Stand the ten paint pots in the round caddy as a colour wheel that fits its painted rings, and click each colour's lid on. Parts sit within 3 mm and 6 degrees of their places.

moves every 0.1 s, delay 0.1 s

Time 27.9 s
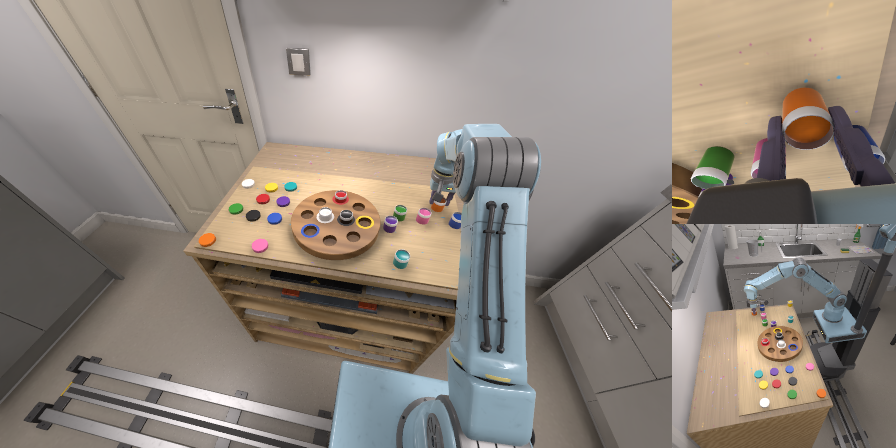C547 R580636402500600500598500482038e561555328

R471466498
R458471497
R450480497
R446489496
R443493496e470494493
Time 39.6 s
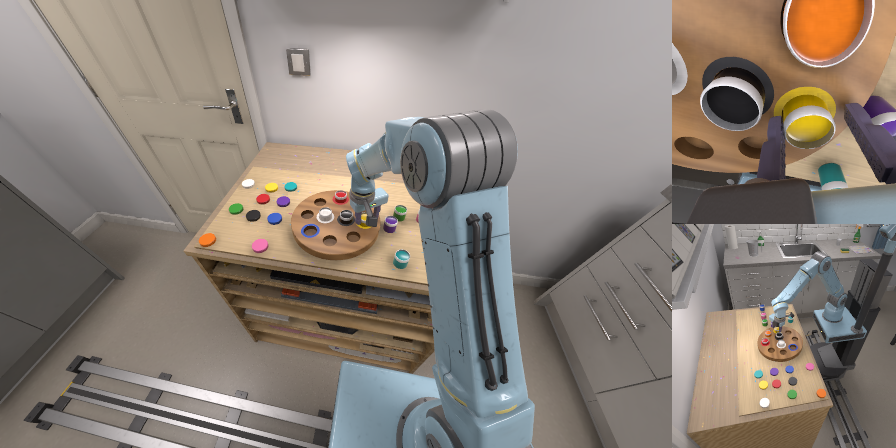C547 R517634376500600500591500542051e534539309

R507476503500502500500
R521482510500504500500
R535491516500506500500
R544500520500507500500
R545505520500507501500
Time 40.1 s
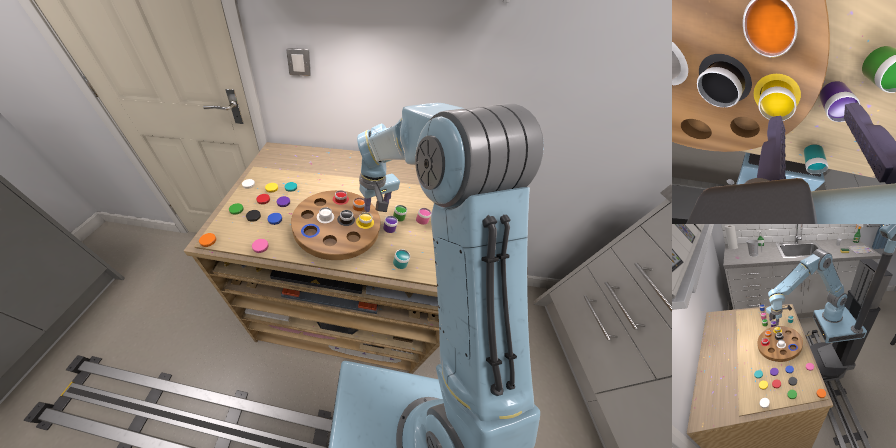C547 R530625383500600500594500534051e540538310

R540510518500507500500
R533512515500506500500
R521511510500504500500
R511509505
R504506502
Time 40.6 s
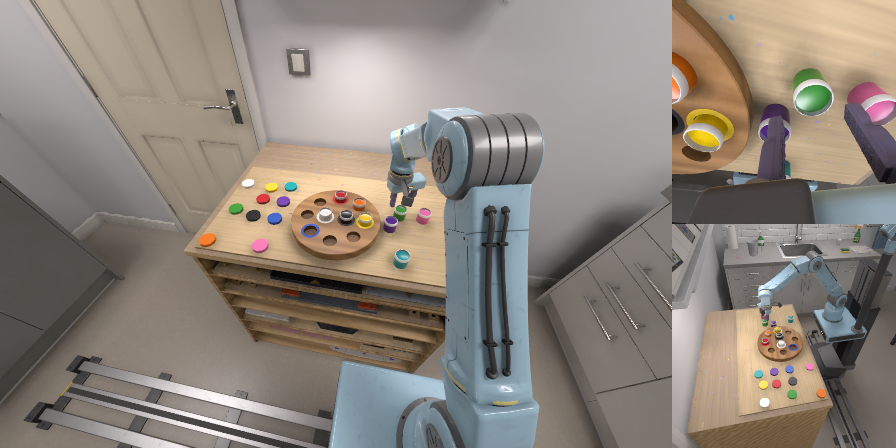C547 R545631390500600500597500526051e546543316

hold
hold
hold
R499505499
R499510499
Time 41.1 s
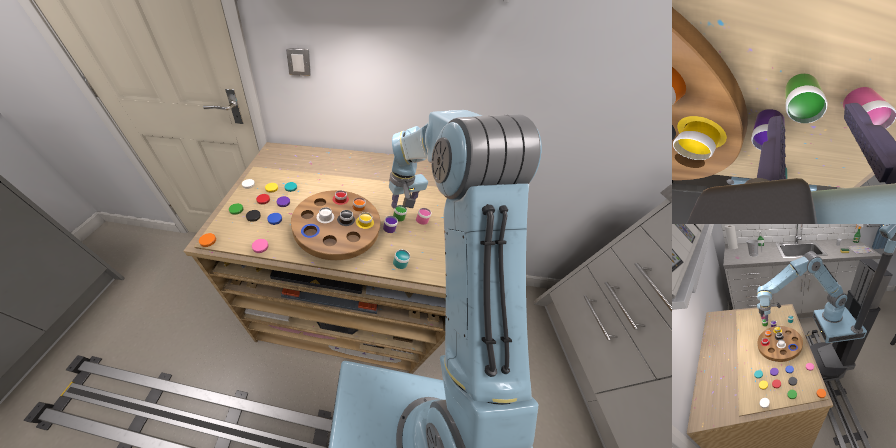C547 R545632390500600500597500526051e546543317

R500516499
R500519500500501500500
R500515500
R500508500
hold
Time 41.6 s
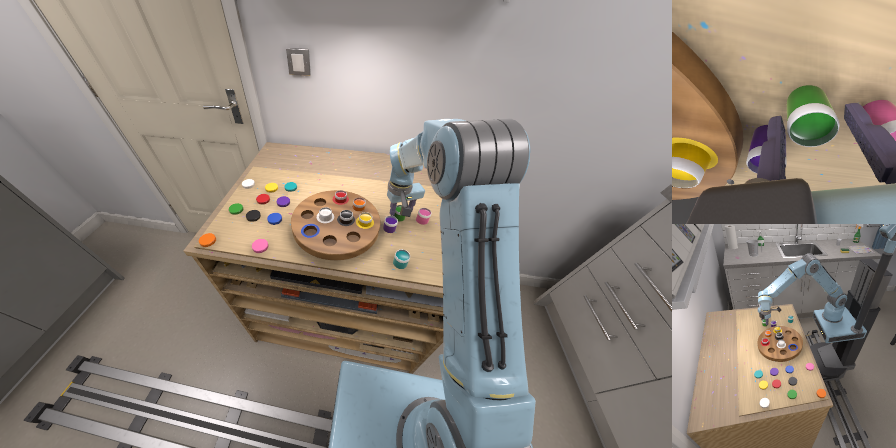C547 R545639389500600500597500525051e546546319

R500501500
R500500500500500500460
R500500500500500500460
R500500500500500500460
R500500500500500500460
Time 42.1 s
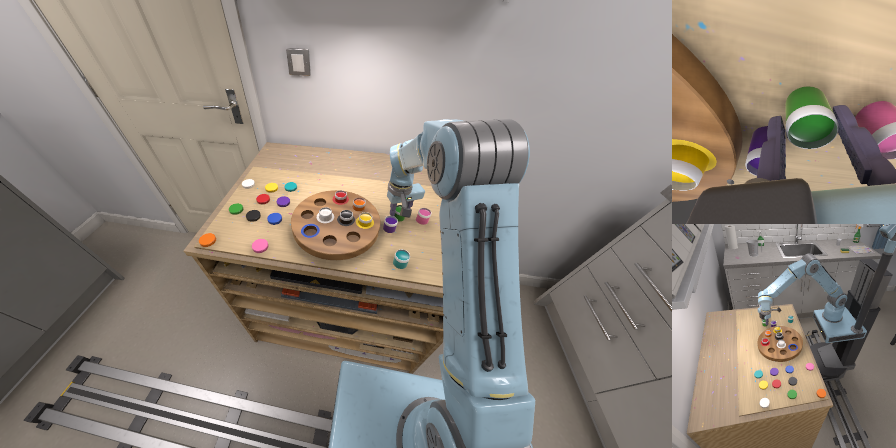C547 R545640390500600500597500525039e546546320

R500500500500500500490
R500500500500500500490
R500499500500500500490
R500493500
R499484499
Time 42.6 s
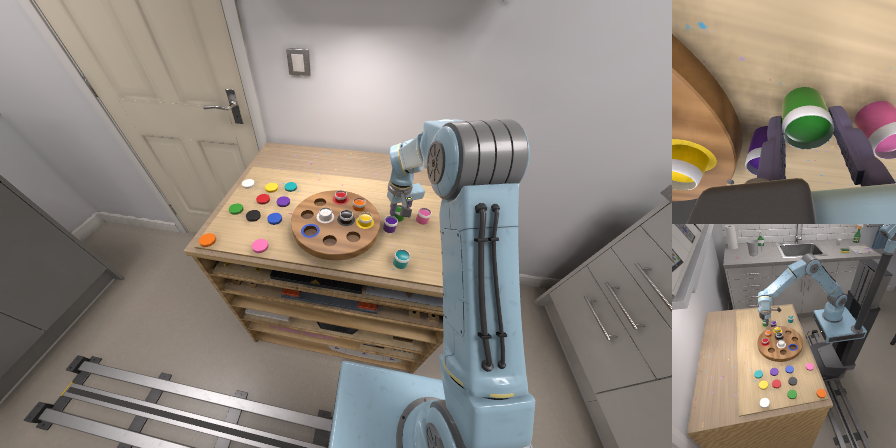C547 R545638389500600500597500525038e546545319

R497471498e495490488
R494462496
R484462489
R475467482
R465476476
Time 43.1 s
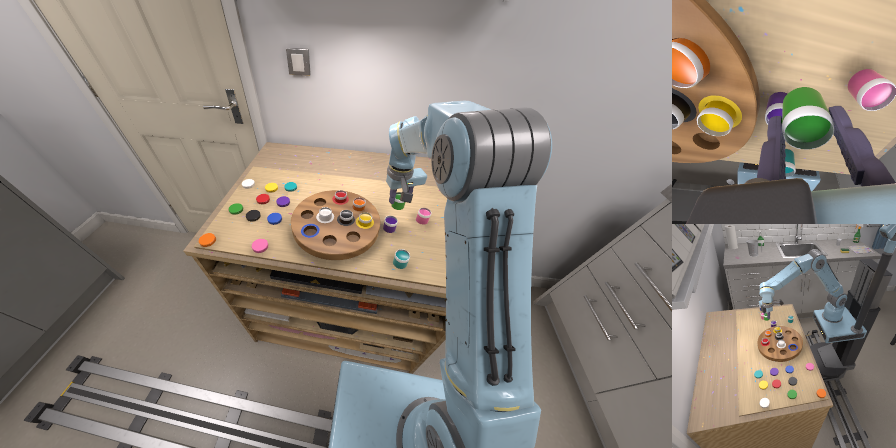C547 R539621385500600500597500525038e543538309

R462486473
R460495472
R459500472
R460507473
R463513474
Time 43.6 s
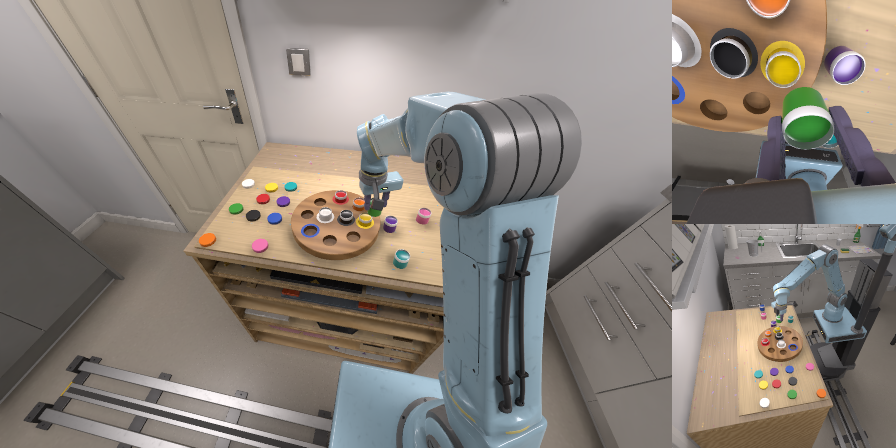C547 R515619368500600500597500525038e535532298

R469517478
R478519484
R488517492
R495512497
R498506499
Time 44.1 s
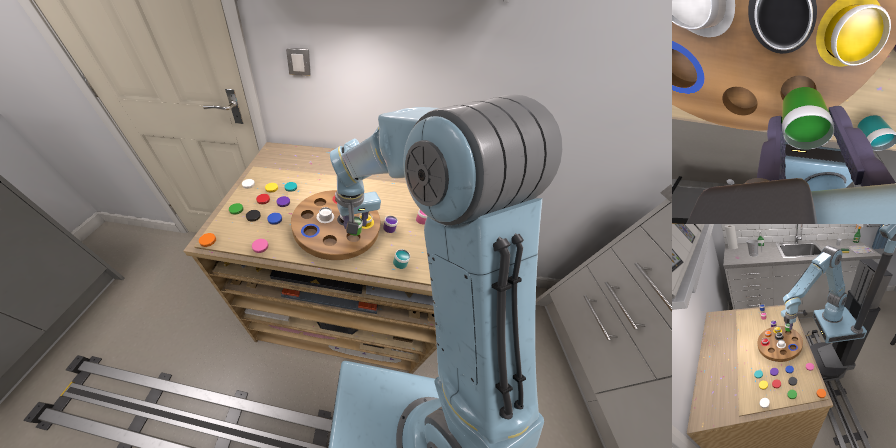C547 R507627362500600500597500525038e531532297

hold
hold
hold
R501506500
R501512500
R501513500
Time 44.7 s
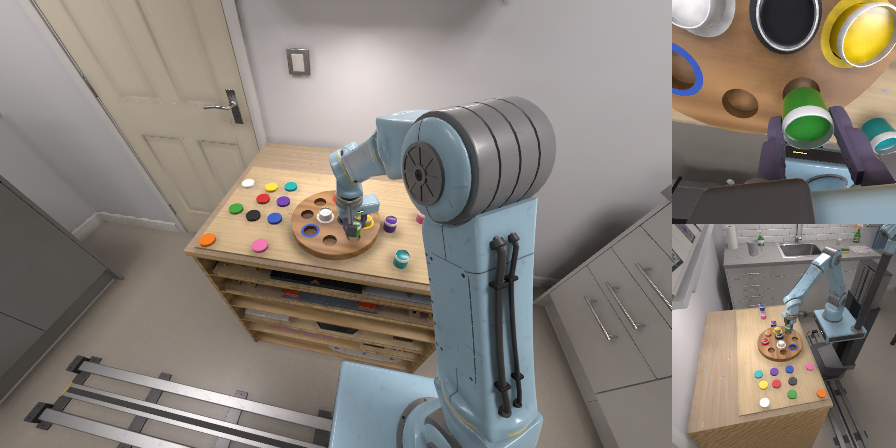C547 R507630362500600500597500525038e530533298

R500510500
R500509500
R500509500
R500508500
R500506500
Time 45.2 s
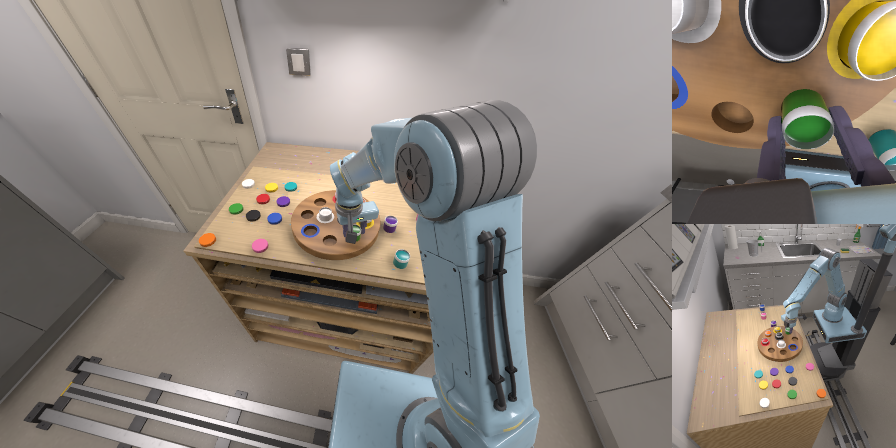C547 R507635362500600500597500525038e529535301

hold
hold
hold
R500500500500500500513
hold
hold
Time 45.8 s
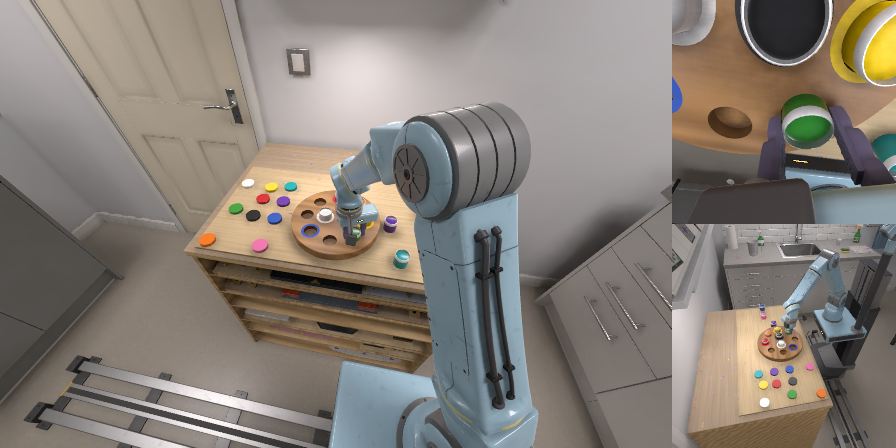C547 R507636362500600500597500525047e529535301

hold
R500495500
R499487500
R501479499
R505476497500502500500
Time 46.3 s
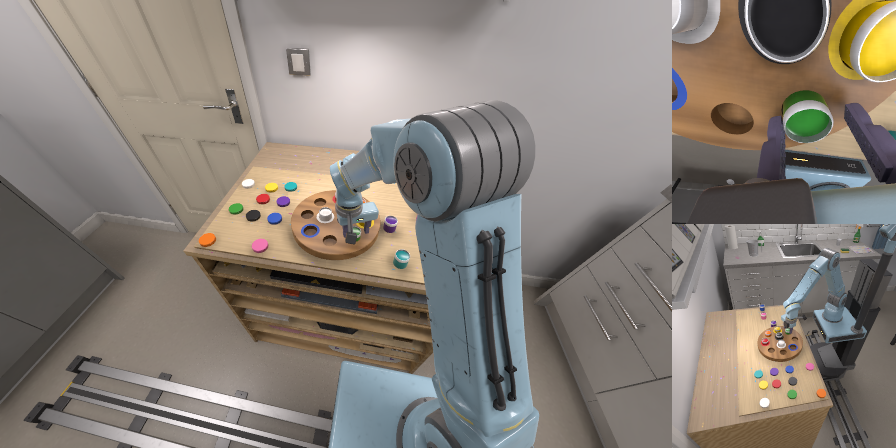C547 R507631362500600500597500525051e530533299

R516479491500505500500
R531487484500508500500
R542496478500509500500
R547503475500510500500
R544508475500510500500
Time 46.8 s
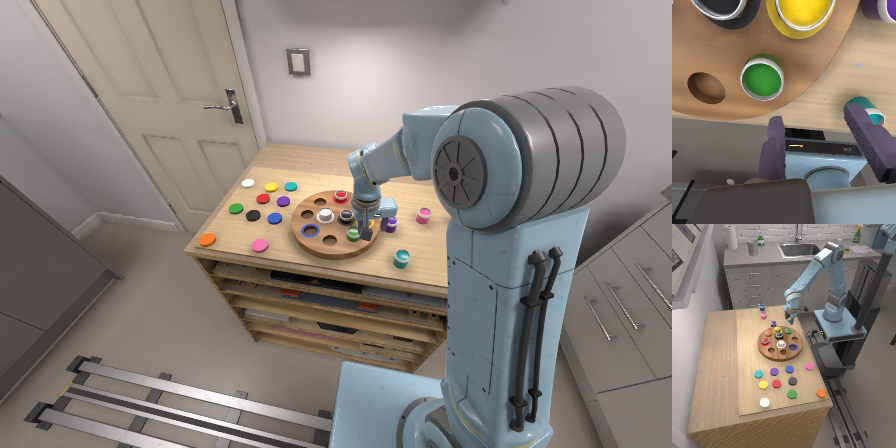C547 R522625355500600500599500513051e538526288

R539511478500509500500
R530512484499507500500
R517510491499505500500
R508507496
R503503499
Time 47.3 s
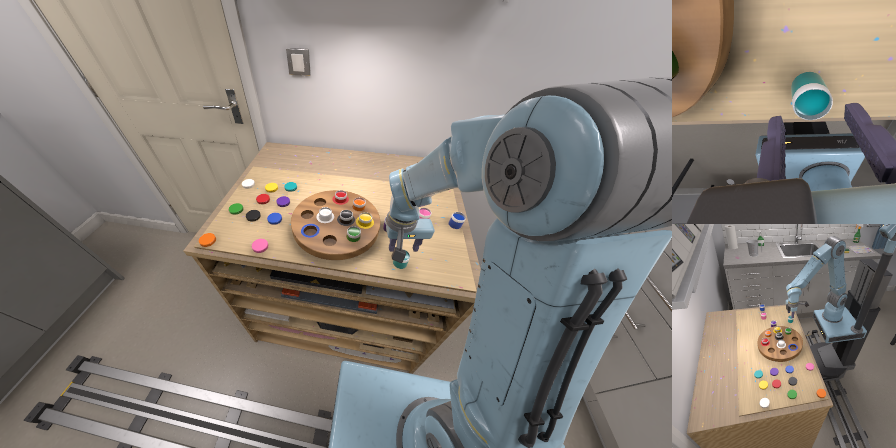C547 R538631346500600500600500499051e543525285

R501501500
hold
hold
R500506500
R501512500
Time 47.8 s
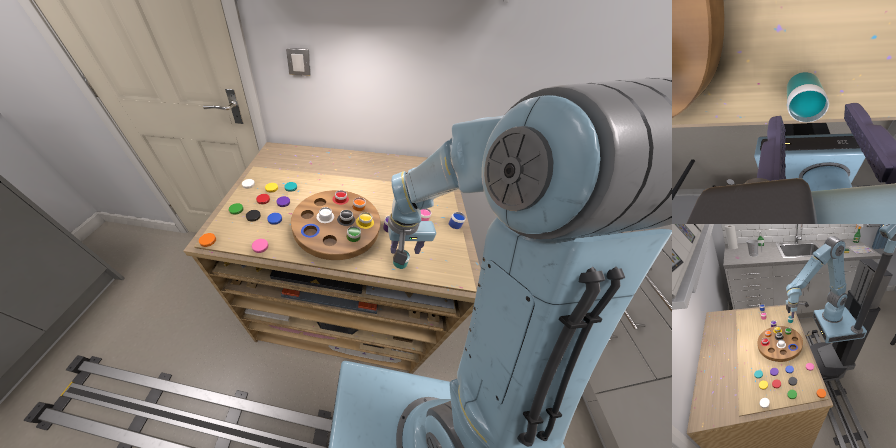C547 R538632346500600500600500499051e543525286

R501517500
R501518499
R500514500
R500507500
R500503500
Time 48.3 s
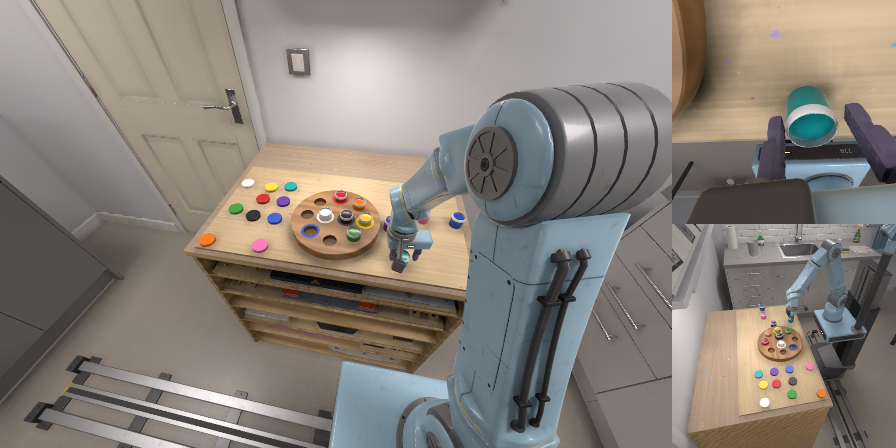C547 R538639346500600500600500500051e542527291

hold
hold
R500499500501500500460
R500500500501500500460
R500500500500500500460
